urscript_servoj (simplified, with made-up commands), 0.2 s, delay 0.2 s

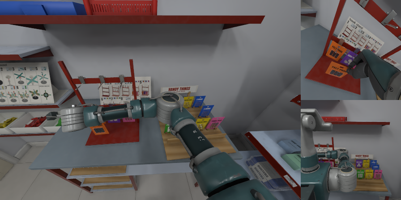R joints 86 -3 -89 92 40 -98 104, 528 202 199, 17 7 -98, 97 -18 16, 0, tips 15 39 125, 17 51 126, 6 45 65, -10 42 57, -22 41 52. Torso joints 751. Base. Camera 139 -14 624, 77 -12 -63, -16 -99 0
servoj([1.5029, -0.0546, -1.5583, 1.6113, 0.6976, -1.7079, 1.8117])
rq_move(255)
set_thumb([0.015, 0.039, 0.125])
set_index([0.017, 0.051, 0.126])
set_middle([0.006, 0.045, 0.065])
set_ring([-0.010, 0.042, 0.057])
set_little([-0.022, 0.041, 0.052])
set_torso([0.751])
set_base([0.000, 0.000, 0.0000])

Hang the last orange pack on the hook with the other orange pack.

servoj([1.4910, -0.1831, -1.5736, 1.3463, 0.6762, -1.5881, 1.7389])
set_thumb([0.016, 0.048, 0.122])
set_index([0.017, 0.046, 0.123])
set_ring([-0.010, 0.042, 0.058])
set_little([-0.021, 0.040, 0.053])
set_torso([0.758])
set_base([0.000, 0.000, 0.0002])
